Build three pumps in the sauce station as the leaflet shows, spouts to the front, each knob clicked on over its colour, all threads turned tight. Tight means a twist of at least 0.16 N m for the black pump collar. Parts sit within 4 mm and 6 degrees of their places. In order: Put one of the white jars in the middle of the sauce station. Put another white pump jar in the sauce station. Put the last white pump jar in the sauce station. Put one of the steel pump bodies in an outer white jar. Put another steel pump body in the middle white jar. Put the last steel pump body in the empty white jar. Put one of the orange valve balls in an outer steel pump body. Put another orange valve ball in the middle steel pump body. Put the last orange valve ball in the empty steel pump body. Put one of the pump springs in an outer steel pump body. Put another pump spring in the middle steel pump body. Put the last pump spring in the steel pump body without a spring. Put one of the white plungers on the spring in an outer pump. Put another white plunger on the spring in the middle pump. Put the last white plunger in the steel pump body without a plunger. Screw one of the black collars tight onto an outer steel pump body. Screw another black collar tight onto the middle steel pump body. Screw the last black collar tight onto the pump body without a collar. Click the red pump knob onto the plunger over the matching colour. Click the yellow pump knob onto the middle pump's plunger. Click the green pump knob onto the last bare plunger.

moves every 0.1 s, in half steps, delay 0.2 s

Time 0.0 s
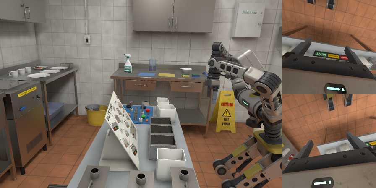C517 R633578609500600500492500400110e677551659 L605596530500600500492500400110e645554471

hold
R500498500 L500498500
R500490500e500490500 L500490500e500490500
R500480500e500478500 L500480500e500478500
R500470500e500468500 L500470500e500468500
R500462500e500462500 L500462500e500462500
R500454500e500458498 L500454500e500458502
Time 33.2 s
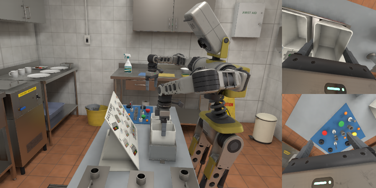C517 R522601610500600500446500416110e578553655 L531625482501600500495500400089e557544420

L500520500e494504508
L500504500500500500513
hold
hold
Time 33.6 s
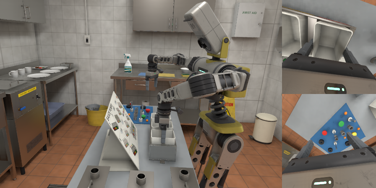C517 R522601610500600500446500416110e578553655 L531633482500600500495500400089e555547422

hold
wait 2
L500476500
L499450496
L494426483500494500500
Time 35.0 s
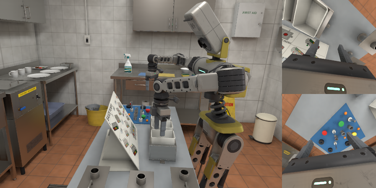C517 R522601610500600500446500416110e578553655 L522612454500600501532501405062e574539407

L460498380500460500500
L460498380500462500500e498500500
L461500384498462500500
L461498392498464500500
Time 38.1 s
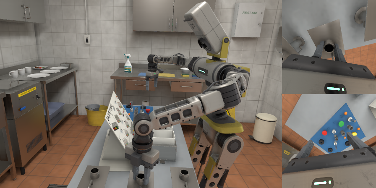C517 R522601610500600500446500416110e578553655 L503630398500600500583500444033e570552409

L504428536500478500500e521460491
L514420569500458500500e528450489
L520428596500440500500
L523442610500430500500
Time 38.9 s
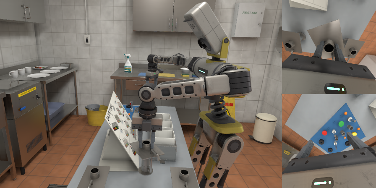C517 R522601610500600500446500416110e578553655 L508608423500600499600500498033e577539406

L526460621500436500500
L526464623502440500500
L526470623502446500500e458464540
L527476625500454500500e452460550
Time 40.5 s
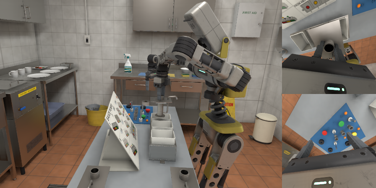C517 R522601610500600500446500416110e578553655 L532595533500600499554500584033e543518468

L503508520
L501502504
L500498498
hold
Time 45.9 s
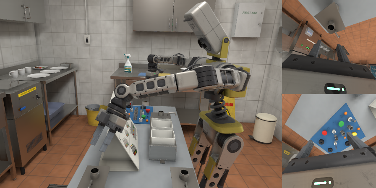C517 R522601610500600500446500416110e578553655 L461604404458582460568499427050e554542423

hold
hold
hold
L498514500500498500500
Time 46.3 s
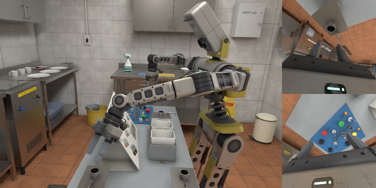C517 R522601610500600500446500416110e578553655 L459610402456581461566500425050e553546424

L496532501
L496548501500498500500
L498554500500496500500
L498554500
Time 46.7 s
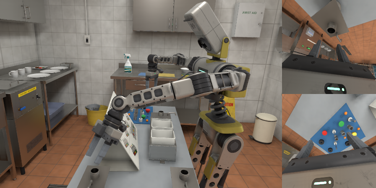C517 R522601610500600500446500416110e578553655 L459613403456581460567500426050e552548425

L500550500
L500540500
L500528500
L500516500
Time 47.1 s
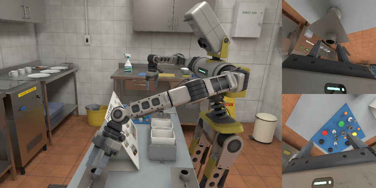C517 R522601610500600500446500416110e578553655 L458625403457581460568500427050e550555428

hold
hold
hold
L500500500500500500476
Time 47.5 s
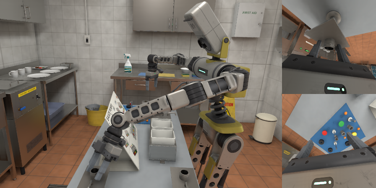C517 R522601610500600500446500416110e578553655 L458629402457581460568500427050e549558429

hold
hold
hold
hold
L500500500500500500490
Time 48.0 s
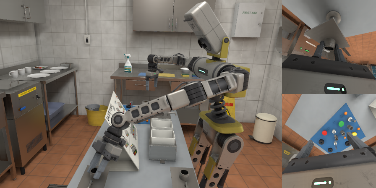C517 R522601610500600500446500416110e578553655 L458629402457581460568500427033e549558429

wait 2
L502476502
L510452506
L533434519500494500500
L561432535500490500500
L582434545500486500500e555442446
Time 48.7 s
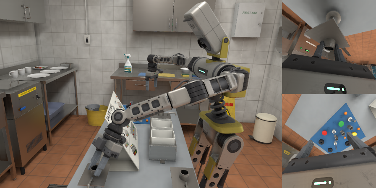C517 R521601610500600500446500416110e578553655 L459624403457581460568500427033e551554427

L594438550500484500500
L598442560500482502500
L599446565500478500500
L593452575500472500500
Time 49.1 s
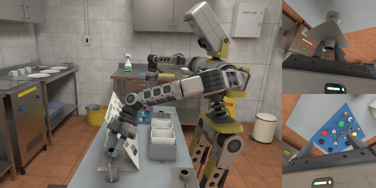C517 R522601610500600500446500416110e578553655 L476611412461581456575500434033e562541416

L585458585500466500500
L579466595500460500500
L573472604500456500500e455472547
L566478610500454500500e443466566
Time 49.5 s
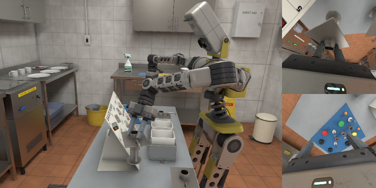C517 R522601610500600500446500416110e578553655 L496601428471581449587500450033e567534413

L561482615500450500500e437474576
L556486618500448500500e436480589
L552490621500446498500e442470604
L549492624500446500500e450470612
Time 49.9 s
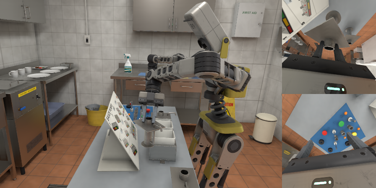C517 R522601610500600500446500416110e578553655 L511596451489581442598500482033e556528426

L548494627500444500500e460474614
L548496627500444500500e467490606
L546496629500444500500e472506595
L545498623500448500500e478514585
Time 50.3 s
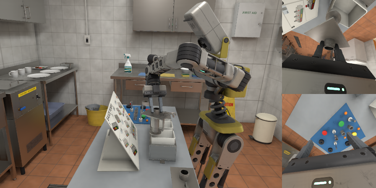C517 R522601610500600500446500416110e578553655 L522594477514581443597500523033e545523449

L540498612500452500500e486516573
L530504585500462500500e490516554
L519512557502476500500e492516535
L511512530502488500500e496510519
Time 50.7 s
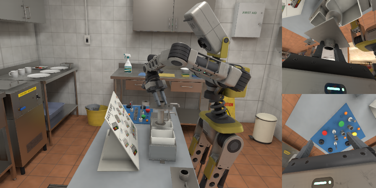C517 R522601610500600500446500416110e578553655 L531594502534581452581501558033e541525467

hold
hold
hold
L500514502
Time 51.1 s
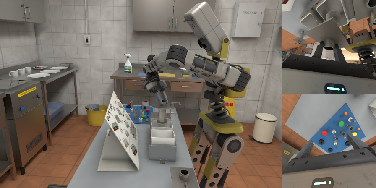C517 R522601610500600500446500416110e578553655 L534596510539581456574500567033e540527472

L499530504500502498500
L500540502
L500544500
L500546500
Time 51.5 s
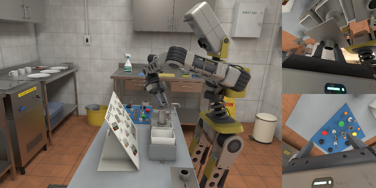C517 R522601610500600500446500416110e578553655 L534600510539581456575500567033e539529473

L500546502
L500546500
L500544500
L500544500
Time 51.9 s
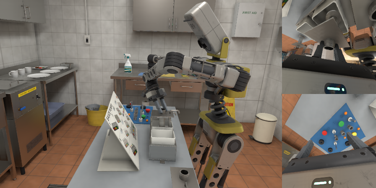C517 R522601610500600500446500416110e578553655 L534610510539581456575500566033e537535474

L500544500
L500536502
L500526502
L500512500
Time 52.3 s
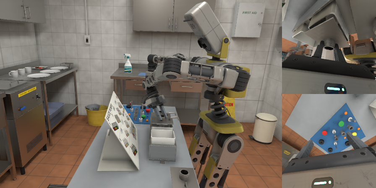C517 R522601610500600500446500416110e578553655 L534620510539581456575500566033e536542475

L500504500500500500517
hold
hold
hold
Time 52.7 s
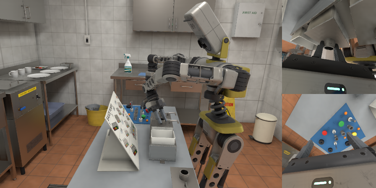C517 R522601610500600500446500416110e578553655 L534624510539581456575500566045e536544476

hold
hold
L500474500
L501446496
L504426474503500503500
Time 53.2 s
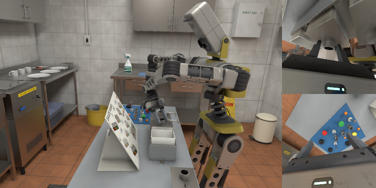C517 R522601610500600500446500416110e578553655 L534624510539581456575500566050e536544476

L508422447506500507500e518424428
L512446411510500510500
L515478386515500511503
L514498374515500513500
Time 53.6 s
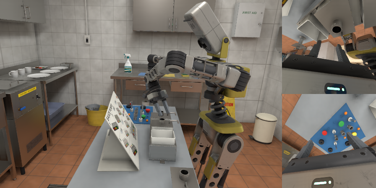C517 R522601610500600500446500416110e578553655 L535608502536584459575501566050e538532467

L514504372515500513500
L512506374515500513500
L510506375515498513500e597500375
L510506373515500513500e611508386
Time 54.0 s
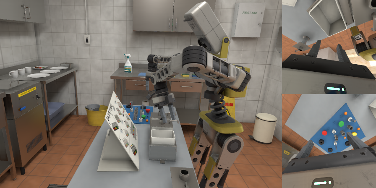C517 R522601610500600500446500416110e578553655 L538608475527591469575500566053e549525437

L508506373516500515500e623528394
L508506375514500515500e631562402
L507506377513500513500e632586421
L508506373513498513500e629584446
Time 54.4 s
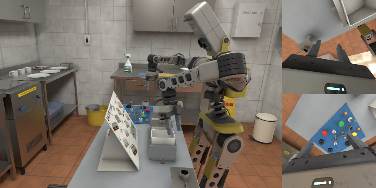C517 R522601610500600500446500416110e578553655 L540609444515597483575500566053e581532406

L507504371513498513500
L509504377513500513500
L507504388513500511500
L505504413510500510500
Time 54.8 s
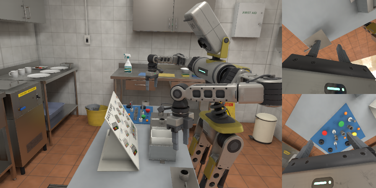C517 R522601610500600500446500416110e578553655 L542610421507600493575500567053e602545398

L501502440506500507500
L499500469
L500500490500498500500
hold
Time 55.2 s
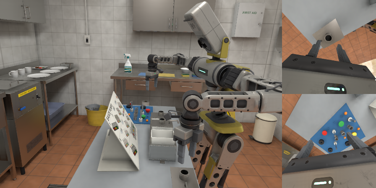C517 R522601610500600500446500416110e578553655 L543611404500600500575500567053e614551397

hold
L498514502
L497532505500502500500
L497546505
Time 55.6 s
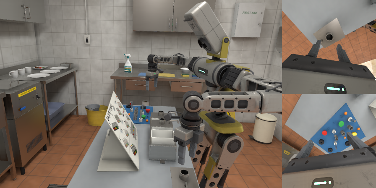C517 R522601610500600500446500416110e578553655 L543611403500600500574500567053e614551397

L497552503
L498554502
L500550502
L500540500
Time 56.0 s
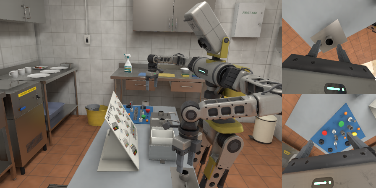C517 R522601610500600500446500416110e578553655 L542621404501600500575500566053e612551397

L500528498
L500516500
hold
hold
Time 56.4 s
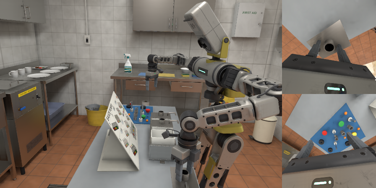C517 R522601610500600500446500416110e578553655 L542629404500600500575500566053e610551397

hold
L500478500
L500454500
L500434500
L500426500
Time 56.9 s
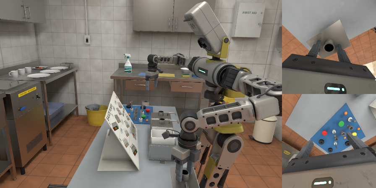C517 R522601610500600500446500416110e578553655 L542628404500600500575500566053e611551397

L500438500
L498458500
L498478500
hold
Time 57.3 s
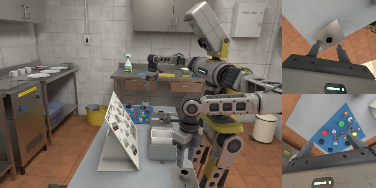C517 R522601610500600500446500416110e578553655 L542614404500600500575500566053e614551397

hold
hold
L500516500
L502532500
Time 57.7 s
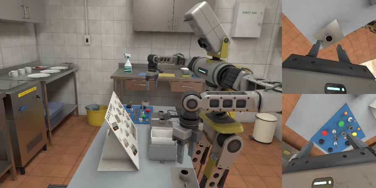C517 R522601610500600500446500416110e578553655 L542611404500600500575500566053e613551397

L502546500
L500552500
L500554500
L500552500
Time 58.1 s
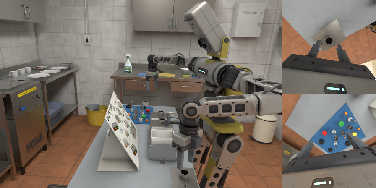C517 R522601610500600500446500416110e578553655 L542618404500600500575500566053e613551397

L500542500
L500528498
L500514500
hold
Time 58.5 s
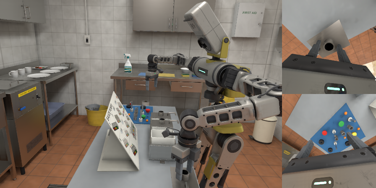C517 R522601610500600500446500416110e578553655 L542628404501600500575500566053e611552397

hold
hold
L500500500500500500473
hold
hold
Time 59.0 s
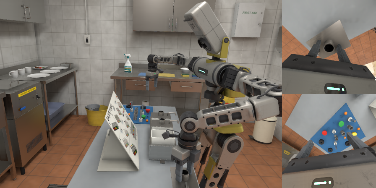C517 R522601610500600500446500416110e578553655 L542630404500600500575500566053e610552397

hold
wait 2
L498476502500502500490
L497450513500508500500
L491430543500524502500
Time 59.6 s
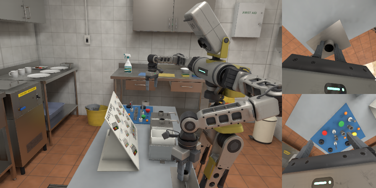C517 R522601610500600500446500416110e578553655 L542630404500600500575500566033e610552397

L489422576500542500500
L485420596498554500500
L483424604500560500500e458470504
L484432610500564500500
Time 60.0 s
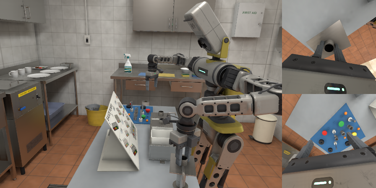C517 R522601610500600500446500416110e578553655 L541617413500600500585500552033e610550397

L483438615500566500500
L482448619500568500500
L481458621502570500500
L482470625502570500500e404456538
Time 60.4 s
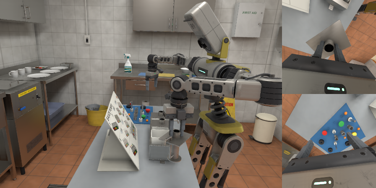C517 R522601610500600500446500416110e578553655 L538602437500600499600500507033e598543399

L482482627500570502500e399458552
L481490621500568502500e401468560
L484498610502562500500e411478561
L488506581502546500500
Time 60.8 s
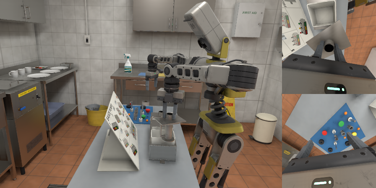C517 R522601610500600500446500416110e578553655 L534595464500600499589500455033e577534407

L491512549500528500500
L495508522502512502500
L497502507
L500498500500500500500
